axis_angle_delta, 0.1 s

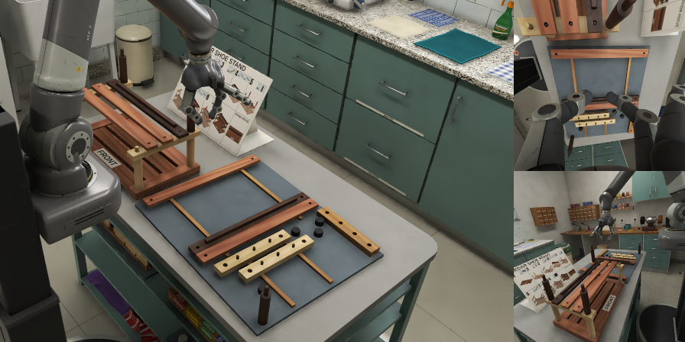R 527 83 315, 11 0 -99, 99 -11 11, 22, tips 0 -24 175, 30 122 160, 0 21 178, -30 125 157. Base. Camera -329 -988 1131, 57 57 -59, 74 -67 8

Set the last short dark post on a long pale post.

position: -1.7 -4.6 -1.2; rotation: 0.00 0.00 1.00 5.5; gripper: 2.3; thumb: 0.0 0.0 0.0; index: 0.0 0.4 -0.3; middle: 0.0 0.0 0.0; ring: 0.0 -0.1 0.1
base: 0.0 0.0 0.0
